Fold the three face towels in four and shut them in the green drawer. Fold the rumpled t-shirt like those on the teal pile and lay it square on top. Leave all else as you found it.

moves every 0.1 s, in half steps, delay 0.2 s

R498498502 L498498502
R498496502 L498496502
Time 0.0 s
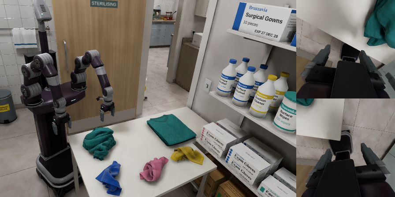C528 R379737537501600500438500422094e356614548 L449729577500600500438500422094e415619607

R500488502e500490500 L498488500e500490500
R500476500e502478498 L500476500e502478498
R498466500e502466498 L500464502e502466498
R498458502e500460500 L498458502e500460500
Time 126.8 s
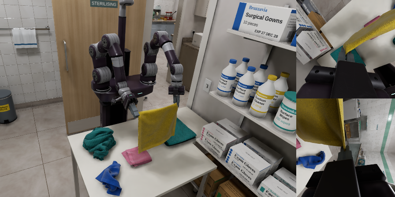C528 R507658489549537421519407468004e456575556 L566658526514596477404519521007e532571595

hold
hold
B498500500
B490500500
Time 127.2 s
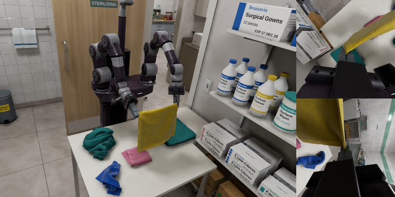C528 R507658489549537421519407468004e456575556 L566658526514596477404519521007e532571595

B478500500
L494494509498500498500 B464500500
R492492513 B452501500
L494494511 B444501500
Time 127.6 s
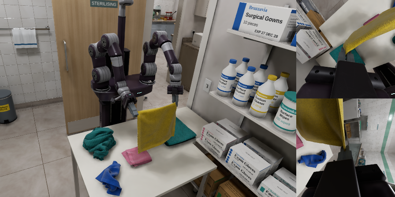C528 R503659495549538421520407468004e451575564 L562659532514596477404519521007e527571603

B440501500
B441500500
B445500499
B452500499
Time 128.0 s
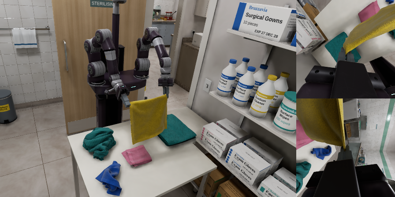C528 R490658516549537421519407468004e441575580 L550658553515596476404520521007e517571619

B463501500
B476501500
B489500500
hold
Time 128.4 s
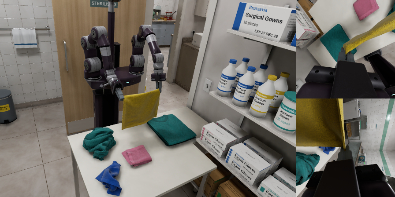C528 R479658534549537421519407468004e430575600 L539658570515596476404520521007e506571638

hold
hold
hold
hold
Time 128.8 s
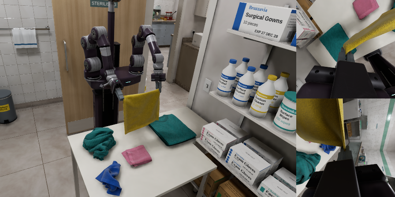C528 R480659532548538421520407468004e429575600 L540659569514596477404520521007e505571639

hold
hold
hold
hold
